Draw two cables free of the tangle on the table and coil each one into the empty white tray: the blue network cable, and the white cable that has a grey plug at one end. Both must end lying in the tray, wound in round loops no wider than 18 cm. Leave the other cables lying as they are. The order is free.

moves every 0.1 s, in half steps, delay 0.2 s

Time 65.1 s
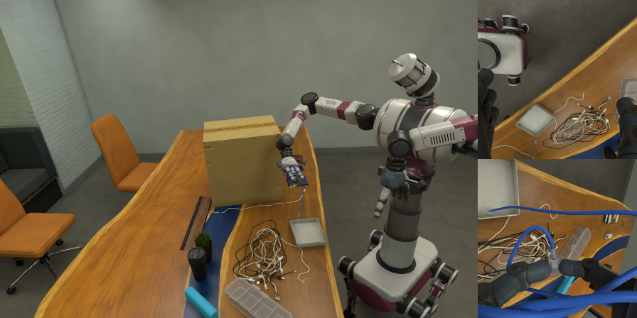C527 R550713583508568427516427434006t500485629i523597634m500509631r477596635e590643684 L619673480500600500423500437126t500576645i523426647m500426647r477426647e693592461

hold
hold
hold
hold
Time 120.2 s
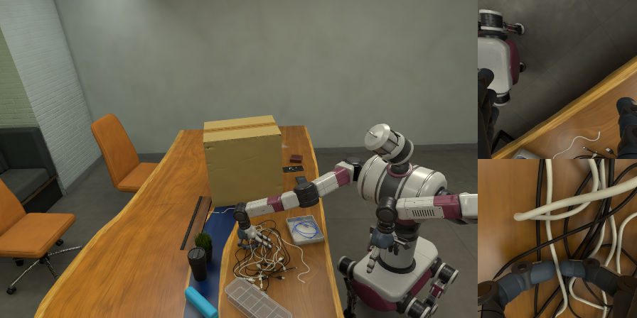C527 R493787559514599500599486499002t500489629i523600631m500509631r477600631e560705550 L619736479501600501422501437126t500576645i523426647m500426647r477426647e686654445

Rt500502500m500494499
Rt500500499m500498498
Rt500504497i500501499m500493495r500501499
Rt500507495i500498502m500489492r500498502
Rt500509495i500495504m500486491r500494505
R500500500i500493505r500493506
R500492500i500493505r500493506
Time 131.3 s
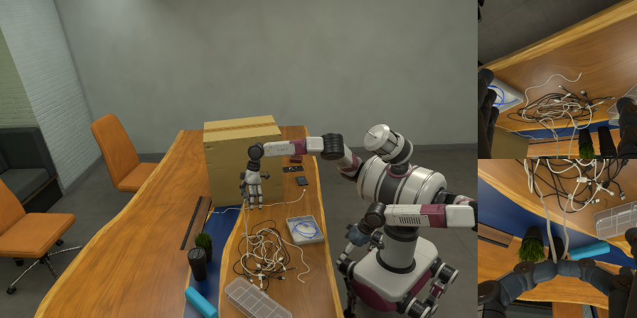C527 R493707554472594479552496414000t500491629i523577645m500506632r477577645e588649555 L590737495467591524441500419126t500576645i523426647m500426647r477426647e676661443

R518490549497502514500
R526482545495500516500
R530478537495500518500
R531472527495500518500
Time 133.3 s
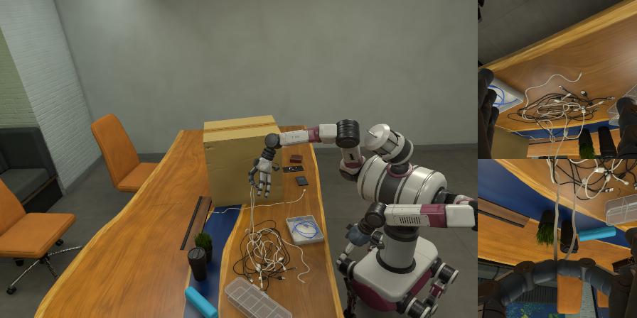C527 R502701569453584474552503414000t500491629i523577645m500506632r477577645e603638558 L590737495467591524441500419126t500576645i523426647m500426647r477426647e676662443

hold
hold
hold
R494506492502498496500
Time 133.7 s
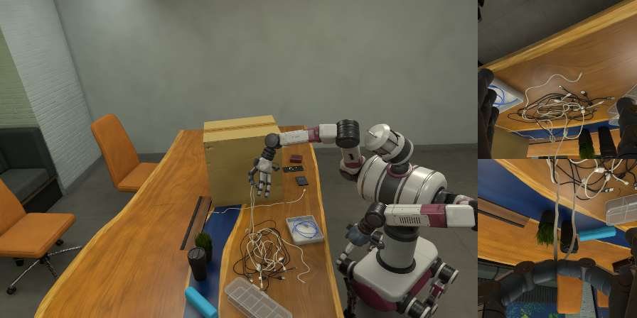C527 R502701569453584474552503414000t500491629i523577645m500506632r477577645e603638558 L590737495467591524441500419126t500576645i523426647m500426647r477426647e676662443

R485512481504496492500
R475522469509494486500
R472528459511492482500
R472530455509490480500
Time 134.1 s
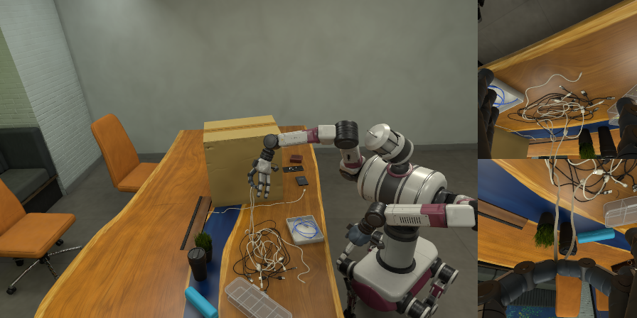C527 R500702567455586475553503415000t500491629i523577645m500506632r477577645e601639558 L591737495467591524441500419126t500576645i523426647m500426647r477426647e676662443

R474530453509490480500
R478530451509490482500
R482528449507490484500
R486526447507490484500
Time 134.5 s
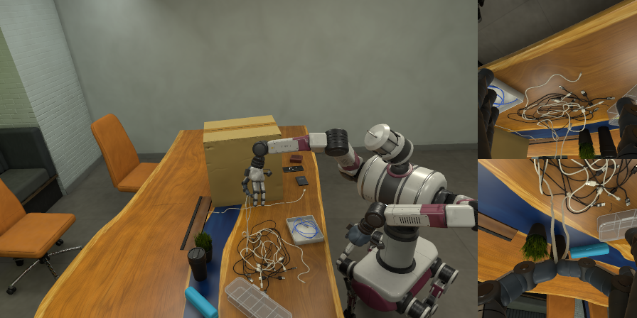C527 R495708558470593479559501419000t500491629i523577645m500506632r477577645e590647555 L590737495467591524441500419126t500576645i523426647m500426647r477426647e676661443

R486526447507490484500
R489524445507488488500
R491520445504486492500
R492514454504488494500
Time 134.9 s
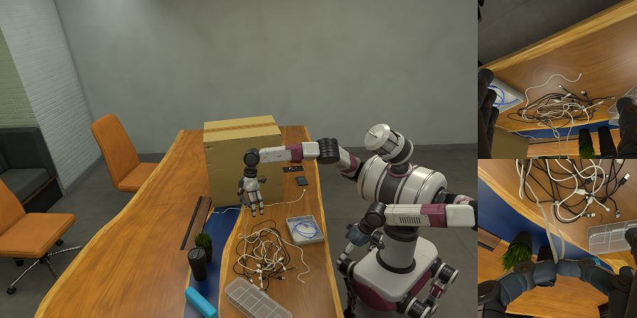C527 R491714547483597483564498423000t500491629i523577645m500506632r477577645e581655554 L590737495467591524441500419126t500576645i523426647m500426647r477426647e676661443

R494510468502492496500
R497506484
hold
hold
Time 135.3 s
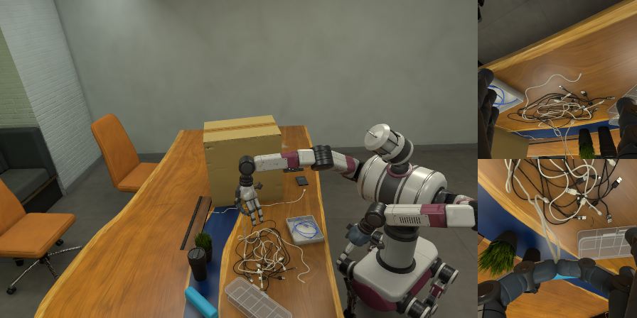C527 R490718537489598485570497429000t500491629i523577645m500506632r477577645e575662553 L590737495467591524441500419126t500576645i523426647m500426647r477426647e676661443

hold
hold
hold
hold
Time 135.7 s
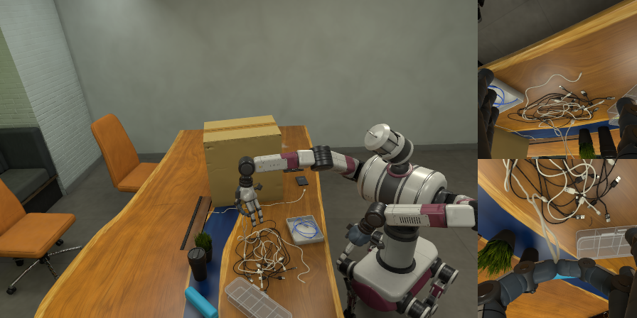C527 R490718537489598485570497429000t500491629i523577645m500506632r477577645e575662553 L590737495467591524441500419126t500576645i523426647m500426647r477426647e676662443

hold
hold
Re498490510
Re495484518
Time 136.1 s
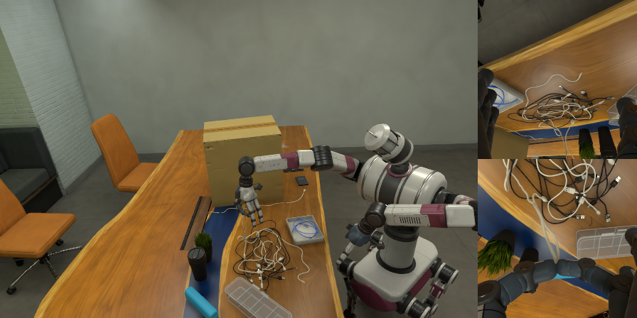C527 R490718537489598485570497429000t500491629i523577645m500506632r477577645e575662553 L590737495467591524441500419126t500576645i523426647m500426647r477426647e676662443

Re495484518
R512504499502496500500
R528522499502492498500
R546532496504486498500e541478484
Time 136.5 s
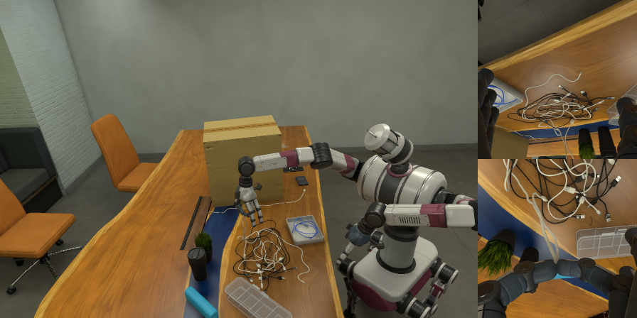C527 R489717537489598485571497429000t500491629i523577645m500506632r477577645e575659556 L590737495467591524441500419126t500576645i523426647m500426647r477426647e676661443

R566538499504480498500
R576546502506478498500
R574556499506478496500
R570558501506478494500
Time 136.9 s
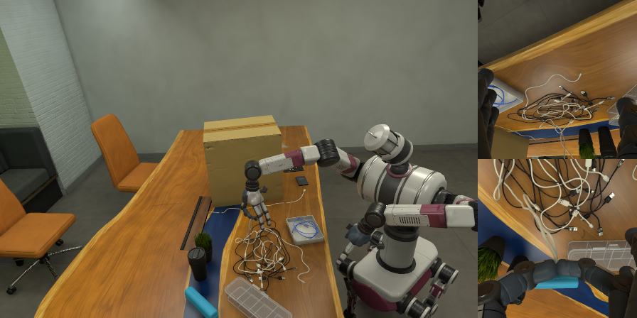C527 R499724536492599486577497436000t500491629i523577645m500506632r477577645e582655552 L590737495467591524441500419126t500576645i523426647m500426647r477426647e676662443

R568560505506478494500e530484495
R564562505506480494500e518482507
R560568505506480494500e507484512
R556574505506480494500e502494506
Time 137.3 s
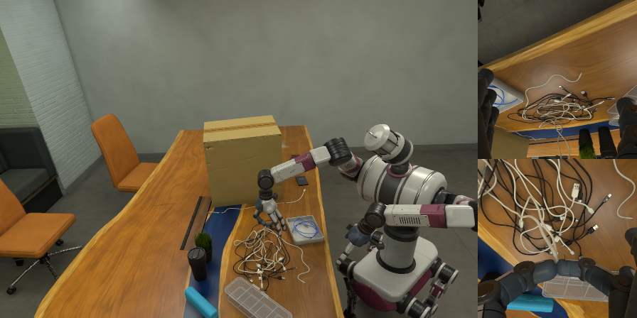C527 R514736537496599489587498450000t500491629i523577645m500506632r477577645e592652548 L590737495467591524441500419126t500576645i523426647m500426647r477426647e676662443

R554572505506480494500e500502498
R550574506504480494500e499512488
R546578506504482494500e491520486
R542582506504482494500e480524489
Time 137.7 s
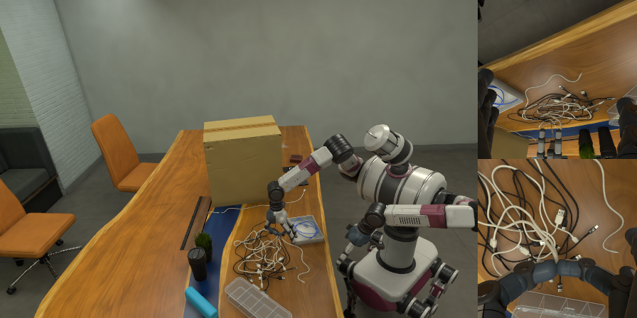C527 R527752537501600493593496463000t500491629i523577645m500506632r477577645e593650549 L590737495467591524441500419126t500576645i523426647m500426647r477426647e676662442

R540582506504482492500
R534568504502486494500
R524552503502490496500
R514532501502494498500t500505496i500504498m500491493r500504498
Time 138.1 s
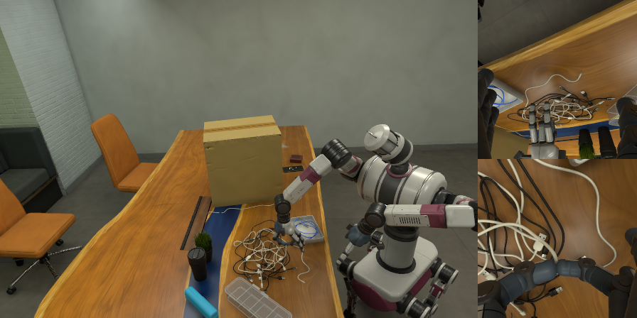C527 R536769539507600497597493476000t500491629i523577645m500506632r477577645e589655547 L590737495467591524441500419126t500576645i523426647m500426647r477426647e676662443

Rt500494499i500514492m500504497r500512494
Rt500484501i500518490m500517499r500519489
Rt500482501i500519488m500520500r500517489
Rt500484501i500514490m500518501r500513491
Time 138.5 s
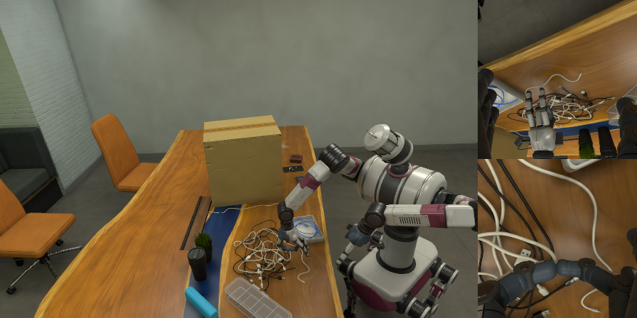C527 R540777539509600499598491481000t500490629i523581643m500506631r477581643e587659545 L590737495467591524441500419126t500576645i523426647m500426647r477426647e676662443

Rt500491500i500509493m500509500r500509493
hold
hold
hold
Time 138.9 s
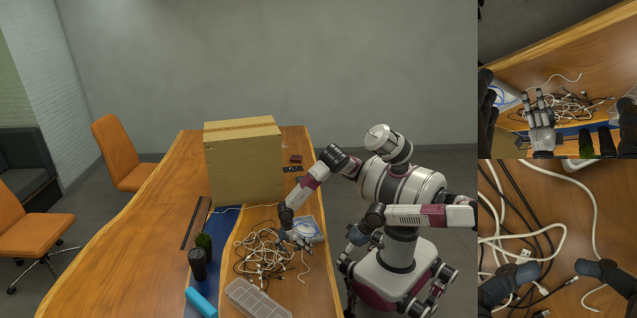C527 R540776539509600499598491481034t500474629i523601631m500525631r477599632e587659545 L590737495467591524441500419126t500576645i523426647m500426647r477426647e676662443

Rr500501499
R500490500
R500474500
R500454500t500501500
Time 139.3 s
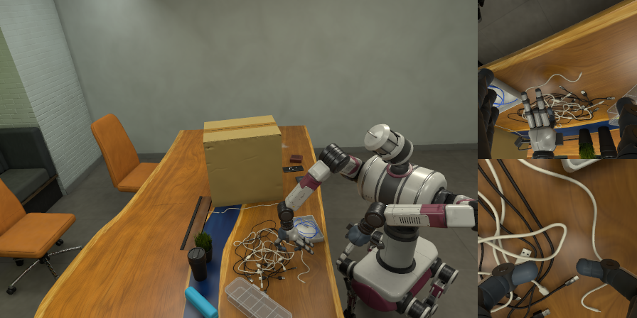C527 R540776539509600499598491481036t500472629i523603629m500526630r477602630e587659545 L590737495467591524441500419126t500576645i523426647m500426647r477426647e676662443

R500436502
R500428500e527462519
R500428500e518456533
R500438500e517462531
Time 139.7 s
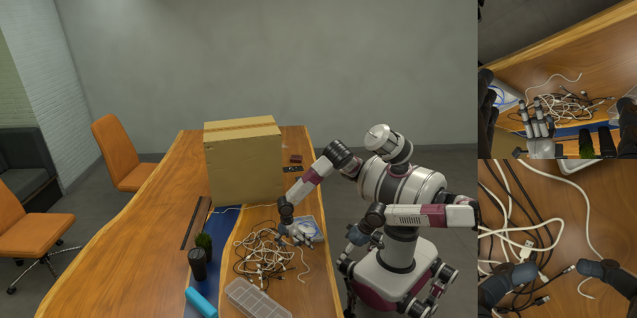C527 R540769539509600499598491481036t500472629i523603629m500526630r477602629e592654546 L590737495467591524441500419126t500576645i523426647m500426647r477426647e676662443

R500452500
R500474500
R498490500
R500498500
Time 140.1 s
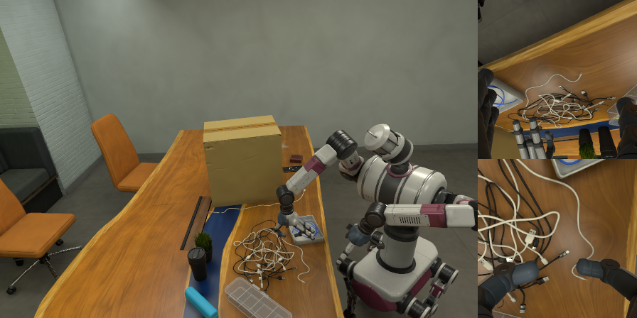C527 R540755539508600498598491481036t500472629i523603629m500526630r477602629e596646551 L590737495467591524441500419126t500576645i523426647m500426647r477426647e676662443

hold
hold
hold
hold
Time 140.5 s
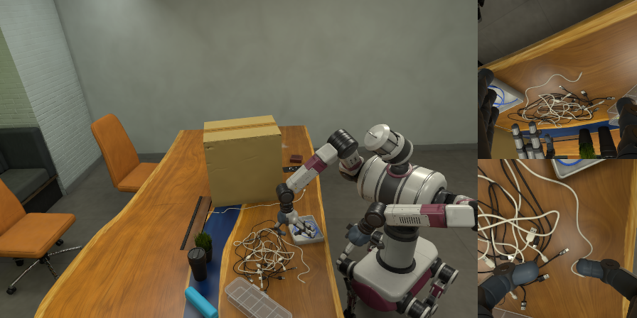C527 R540753539509600499598491481036t500473629i523603629m500526630r477602629e597646552 L590737495467591524441500419126t500576645i523426647m500426647r477426647e676662443

R483504511498510500500t500503500m500497500
R463510526498520500500t500512500m500488500
R442516543498534502500
R429518553496544504500t500510500m500488500
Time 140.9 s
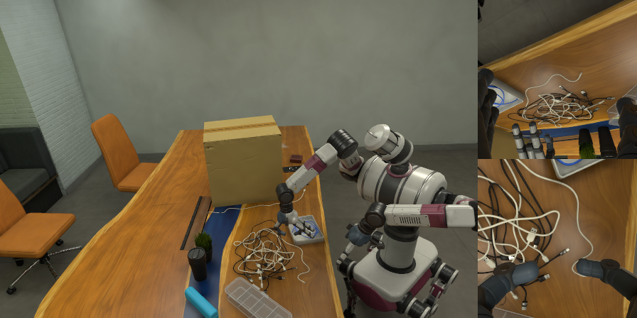C527 R539753540509600498597491479035t500473629i523603629m500526630r477602629e596646552 L591737495467591524441500419126t500576645i523426647m500426647r477426647e676662443

R425520557496548504500t500508500m500495500e437520527
R425522557496548502500m500495500
R427524553496548504500t500497498i500499501m500496498r500499501
R432528551496546504500t500499499i500499500m500498500r500501500
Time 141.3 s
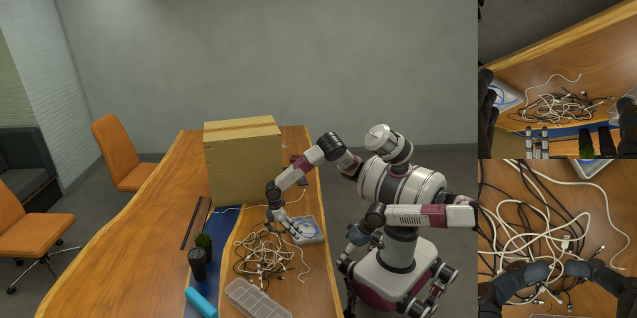C527 R525757550506600493587491451011t500484630i523603629m500513631r477602629e584650556 L590737495467591524441500419126t500576645i523426647m500426647r477426647e676662443

R438528547498544504500t500500498m500498499r500500501
R442530545498540504500t500504498i500498502m500495498r500496503
R446534540498536504500t500501500i500502498m500499500r500499500e455532524
R450538538498530504500t500503499i500502498m500495498r500498501e461532520
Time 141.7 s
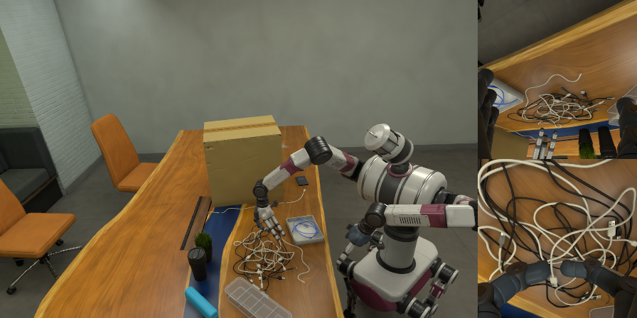C527 R510762562502599489565491425008t500484629i523600631m500510630r477603629e573657561 L590737495467591524441500419126t500576645i523426647m500426647r477426647e676661443

R454540534498528504500t500502501i500504497m500503502r500503498e463536516
R458538532500528504500r500502499e467534516
R469532527500522504500t500501501r500502499e475528513
R479526519500516504500
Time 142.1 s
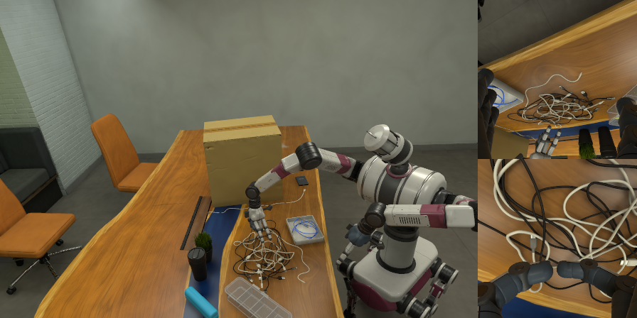C527 R499770570497599488546491411002t500487628i523599633m500507629r477601630e564665565 L590737495467591524441500419126t500576645i523426647m500426647r477426647e676662442

R488514507
hold
R500500500500500500500
hold
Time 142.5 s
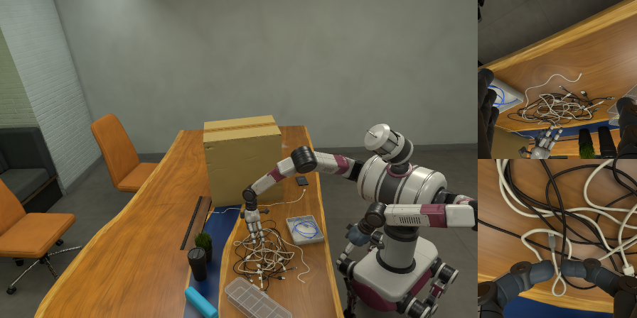C527 R494776574493599488534491406005t500488629i523602629m500510631r477603629e560670567 L590737495467591524441500419126t500576645i523426647m500426647r477426647e676662443

R502502500
R502512502
R504524504500502500500
R504536504
